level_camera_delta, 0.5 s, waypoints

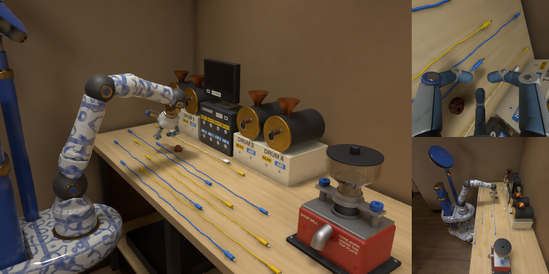R -197 534 1513, -32 79 53, 53 -32 79, 30, tips 0 -23 133, 19 11 133, -20 11 132. Base. Camera 599, 0 34 94, 100 1 0

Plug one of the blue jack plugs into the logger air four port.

R495523496499494500499t500500500i500500500m500500500
